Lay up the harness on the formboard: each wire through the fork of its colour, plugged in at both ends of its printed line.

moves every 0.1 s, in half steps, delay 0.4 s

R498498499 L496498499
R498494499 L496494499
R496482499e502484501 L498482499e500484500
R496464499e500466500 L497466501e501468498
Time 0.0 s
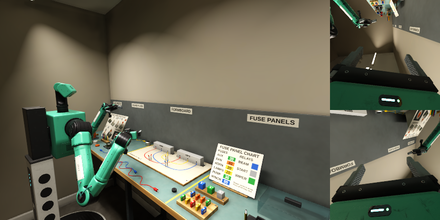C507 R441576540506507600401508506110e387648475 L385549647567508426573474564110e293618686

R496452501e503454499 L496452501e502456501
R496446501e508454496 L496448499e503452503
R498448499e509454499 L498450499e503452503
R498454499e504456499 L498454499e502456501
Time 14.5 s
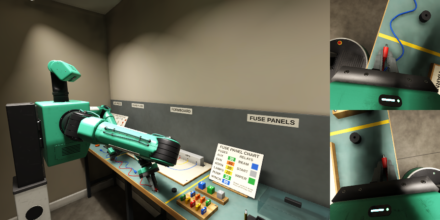C507 R483637470536584459425500433012e498561411 L390639574458584535564500577012e365548620

R527402520500480500500 L497400514500510500500
R543408528500474500500 L498404525500512500500
R561424538500468500500 L498420535502514501500
R575440547501464498500 L499438540502516501500e463450508
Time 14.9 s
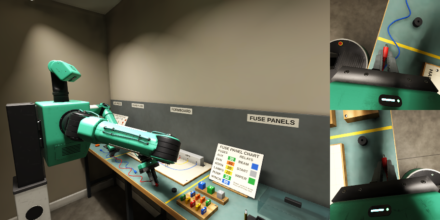C507 R485628471539584461429500429012e499557409 L390629575459584536565500576012e363542622

R583456554501462498500 L498456542499518502500e464460507
R583468559501462498500 L500468542500518500500
R583480565501462498500 L505480542500518500500
R584488569503462499500e507486522 L511490542502516501500
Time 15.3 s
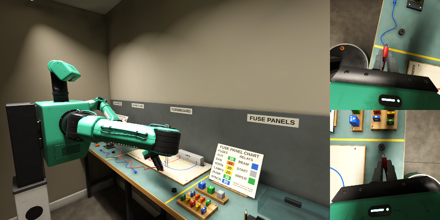C507 R493609477544584469444500417012e499548406 L390609580463584539572499569012e356528624

R584498576503464499500 L516500539502516501500
R579508578501466498500 L519508536500516500500
R574516581501468498500 L522514533501514498500
R573522583501470498500 L524522529501514498500
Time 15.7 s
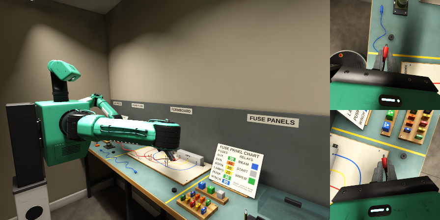C507 R511602489551584482468499405012e499544407 L391602589468584544581500559012e348522626

R570526584501470498500 L524524528500514500500
R565526580502472501500 L524524528500512500500
R554522565502476501500 L521520524500510500500
R539516547501482498500e505502542 L514514515501508498500
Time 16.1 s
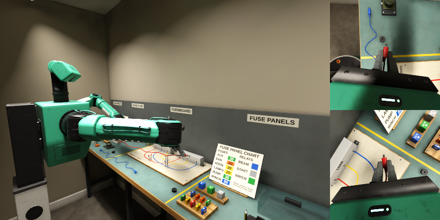C507 R527603504554584494490499401012e502543415 L395603596472584547586500551012e345522627

R521510526501490498500e503498528 L506506506
R505502510e501500515 L499502502500502500500
Re500506506
hold
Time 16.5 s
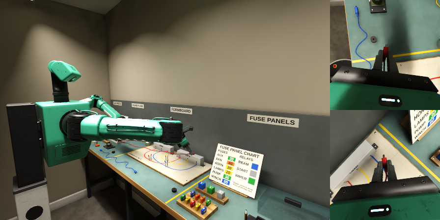C507 R543608522553584506512500401012e503545426 L401609603477584549591500542012e346525627

L498498499
hold
hold
hold
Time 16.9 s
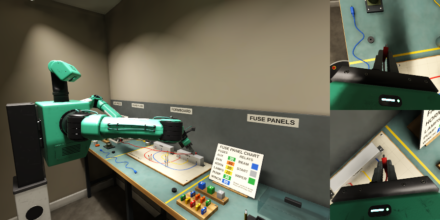C507 R546610526554584509516500401012e504545429 L402610604478584550592500540012e346525627

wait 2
R499514502 L501518503
R501532504 L502540505
R501546503 L501558503
R499550502501498498500 L501566503501502498500
R492548504501496498500 L509566505501506498500e525534494
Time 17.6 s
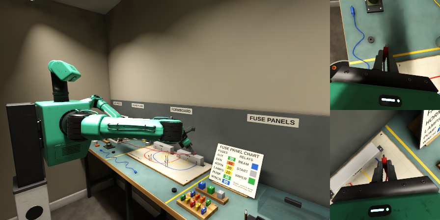C507 R546610526554584509516500401012e504545429 L402610604478584550592500540012e346525627

R487540506500494500500 L521554512500514500500
R483522513500490500500 L543528523500524500500
R479506518500486500500 L561504532500532500500
R475498523500484500500 L569490534500536500500
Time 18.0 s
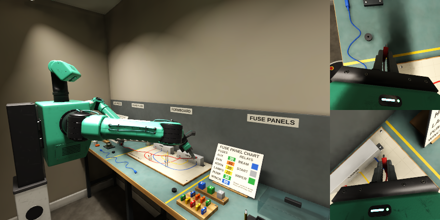C507 R546617527554584509516500401012e504549431 L403619604478584550592500540012e349532627

R475496523500484500500 L569488534501538498500
R475494523500484500500 L569488534501538498500
R475494523502484501500 L567490532500536500500
R475496523502484501500 L566490529500536500500
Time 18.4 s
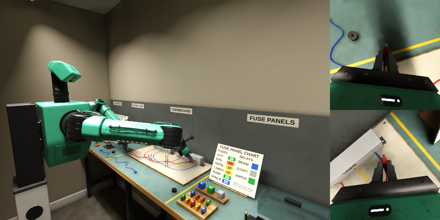C507 R543625530553584513524500403012e503552432 L412629609486584553597500525012e354534625

R475496523500484500500 L562490524501536498500e512492496
R475496523500484500500 L557490518501536498500e510488495
R475494523500484500500 L554492515501536498500
R475496523500484500500 L554494510500538500500
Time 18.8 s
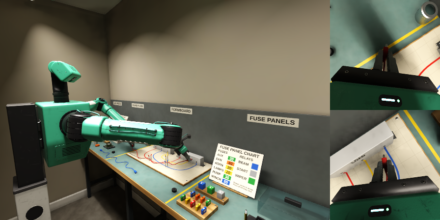C507 R538624535551584519535500406012e503552433 L427627617501584555600500498012e357532624

R476492526500482500500 L553492506500538500500
R475494523500482500500e500494517 L548494502500536500500
R475494523500484500500 L545494499501536498500
R475494523500484500500 L544494496501536498500
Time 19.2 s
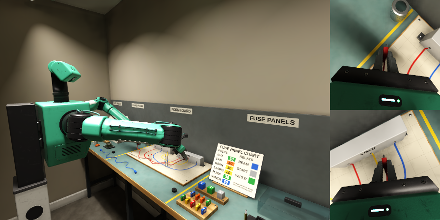C507 R533624540548584525546500411012e503552435 L440626621516584553596500472012e359530623

R475496523500484500500 L543494498500536500500
R478494522500486500500 L541494497500534500500
R480494521500486500500 L535494495500530500500
R487496512 L518496496498518499500
